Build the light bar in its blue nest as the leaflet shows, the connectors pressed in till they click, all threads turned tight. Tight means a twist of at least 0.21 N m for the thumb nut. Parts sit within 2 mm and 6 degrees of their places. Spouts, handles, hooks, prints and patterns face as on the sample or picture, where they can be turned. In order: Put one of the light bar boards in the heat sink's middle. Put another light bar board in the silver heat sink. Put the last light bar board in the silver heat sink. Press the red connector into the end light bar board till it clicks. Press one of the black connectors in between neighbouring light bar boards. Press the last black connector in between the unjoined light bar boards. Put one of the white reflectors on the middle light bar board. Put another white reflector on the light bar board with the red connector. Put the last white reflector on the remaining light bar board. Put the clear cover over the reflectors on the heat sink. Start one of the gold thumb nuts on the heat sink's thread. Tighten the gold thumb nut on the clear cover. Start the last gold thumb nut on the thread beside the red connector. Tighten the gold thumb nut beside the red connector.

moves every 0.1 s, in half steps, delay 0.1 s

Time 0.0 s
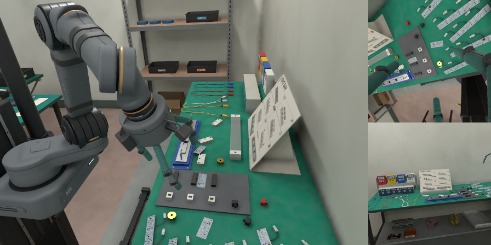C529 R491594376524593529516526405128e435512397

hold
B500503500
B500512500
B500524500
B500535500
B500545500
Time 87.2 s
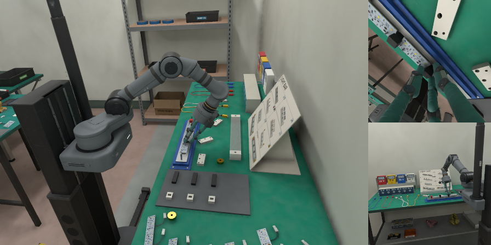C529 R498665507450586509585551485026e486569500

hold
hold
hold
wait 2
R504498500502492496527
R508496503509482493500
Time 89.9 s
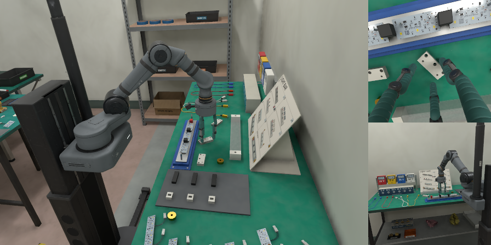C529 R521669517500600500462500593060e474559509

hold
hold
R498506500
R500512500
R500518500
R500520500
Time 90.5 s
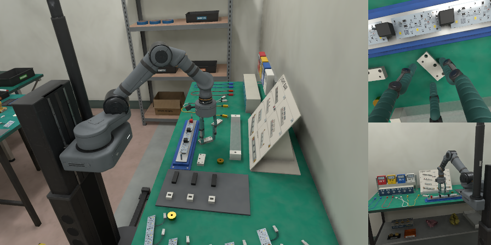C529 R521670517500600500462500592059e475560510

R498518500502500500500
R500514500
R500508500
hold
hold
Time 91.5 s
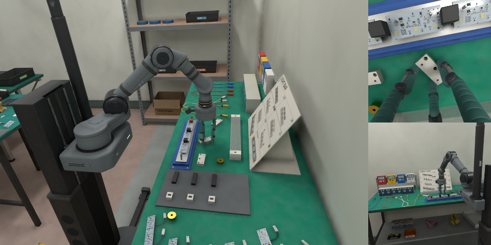C529 R520674517501600501462500592047e476561510

hold
R500500500500500500496
hold
hold
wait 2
R500482500500502502490
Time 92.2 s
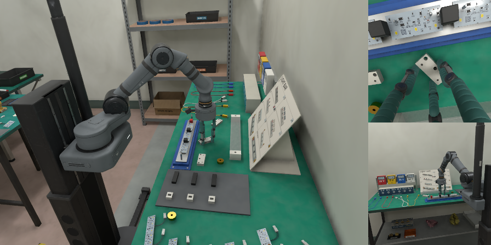C529 R520674517501600501462500592046e476561510

R498462502500506502500
R490442501500522500500
R482432502500538500500
R476446502500554500500
R472474503500566502500
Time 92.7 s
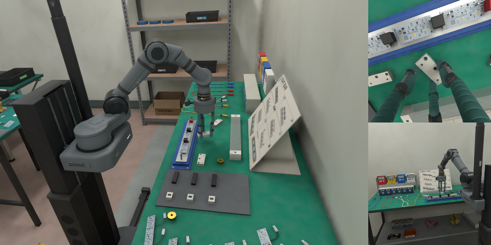C529 R518661517501600501482499598045e468553509

R470492503500570502500e473496507
R469498505500570502500e471498509
R470500503500570500500e473498507
R470500503500570500500
R470502503500570502500
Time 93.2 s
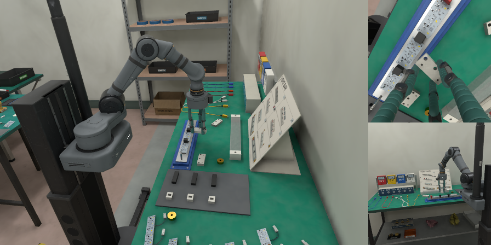C529 R510659518501600501541499591045e461552510

R472500503498570502500
R470500503498570502500
R470500503500570500500
R470500503500570500500
R472500503500570500500
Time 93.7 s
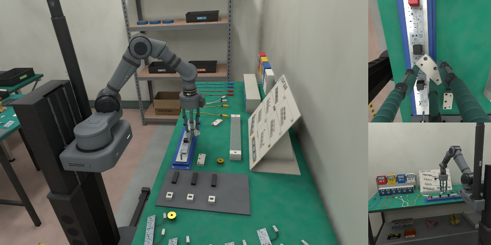C529 R502659519501600501589499546045e454550511

R472500503500568500500
R474500503500562500500
R480502502500546502500
R488502503500530502500
R494502501500514500500
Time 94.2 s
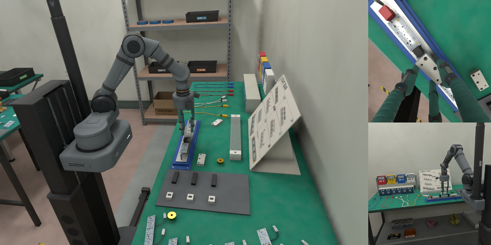C529 R495659520501600501599499487045e448549512

hold
hold
hold
R502502500498500502500
R504504500
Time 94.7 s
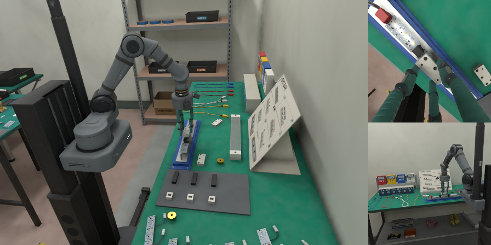C529 R494659520501600501599499483045e448549512

R502506500
R500506500
R500504500
R500504500
R500506502
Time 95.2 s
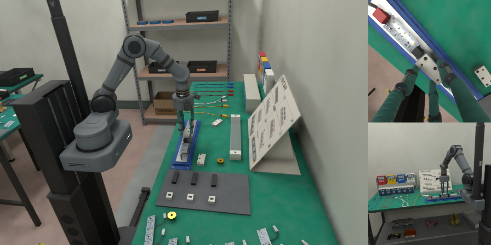C529 R495661520500600500599500483045e449550513

R500506502
R500508500
R500514498
R500518498
R500516500
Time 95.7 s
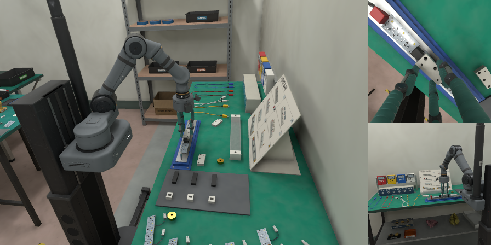C529 R495664520500600500599500483045e451551513

hold
R500504502
hold
hold
R500504500500498502510
hold
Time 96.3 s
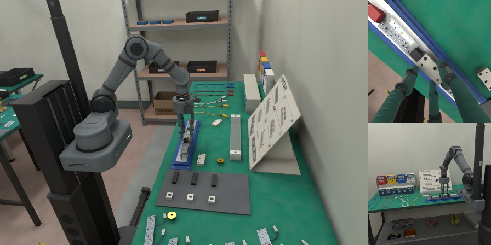C529 R495665520501600499599499483045e451552513

R500504500500500500500
hold
hold
hold
R500482500500500500505
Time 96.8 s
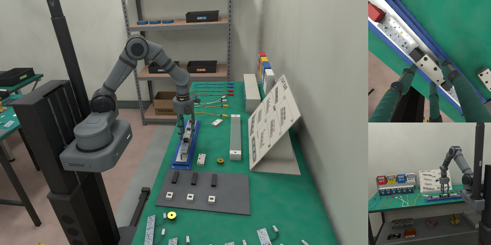C529 R495665520500600499599500483055e451552513

R502468498
R506470480
R514480459
R527492430502502500500e514500463
R535498409e523508454
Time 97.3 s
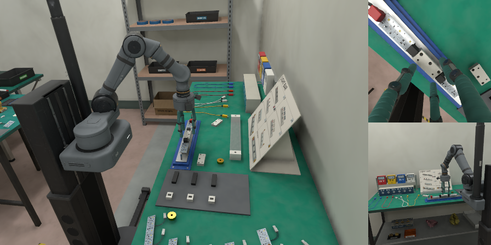C529 R496659516501600499599499484060e450549511

R536502399500502500500e529506451
R536506399500502500500
R537524403500502500500
R533542411500502500500
R525544432
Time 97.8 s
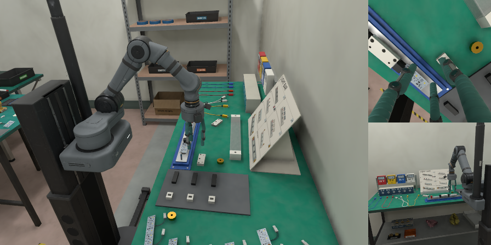C529 R506661490500600501598500482060e459552497

R516534457500502498500
R506518480
hold
hold
hold
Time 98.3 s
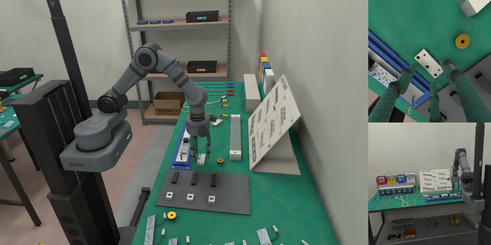C529 R509669479501600501598500481060e466556490

R502504502
R502510502
R500518502498500500500
R500522500
R500518500
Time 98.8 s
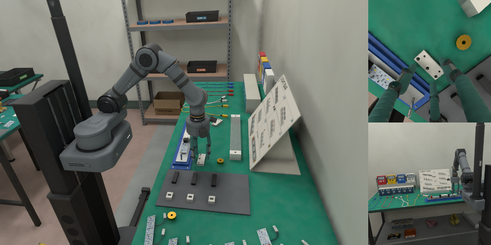C529 R509672479501600500598499480060e467558490

R500512500
R500508500
hold
R500500500
R500498500500500500483
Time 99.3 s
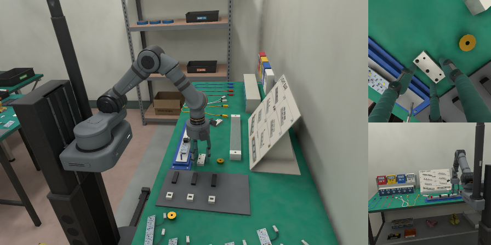C529 R510674479501600500598499480060e468559490

hold
R500500500
hold
hold
hold
